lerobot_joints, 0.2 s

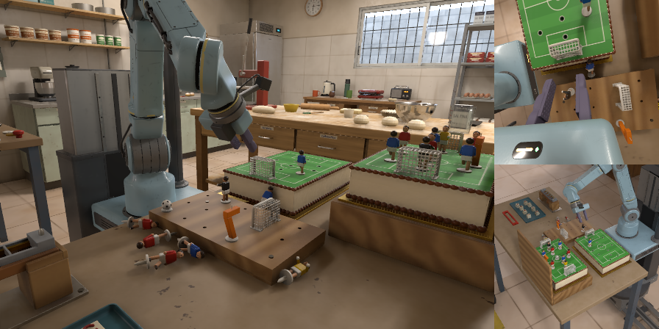R joints 25 13 6 111 12 86 30, 458 -17 151, 1 63 -78, 100 -1 1, 33. Torso joints 435. Base. Camera 863 -502 286, -62 74 -27, 76 65 1
{"j1.pos": 24.5, "j2.pos": 13.3, "j3.pos": 6.1, "j4.pos": 111.4, "j5.pos": 12.5, "j6.pos": 86.5, "j7.pos": 29.6, "grip.pos": 46, "t1.pos": 434.9, "forward.pos": 0.0, "left.pos": 0.0, "turn_left.pos": 0.0}

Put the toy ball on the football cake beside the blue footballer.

{"j1.pos": 30.1, "j2.pos": 13.3, "j3.pos": 3.6, "j4.pos": 111.3, "j5.pos": 6.6, "j6.pos": 91.5, "j7.pos": 22.0, "grip.pos": 44, "t1.pos": 434.9, "forward.pos": 0.0, "left.pos": 0.0, "turn_left.pos": 0.0}
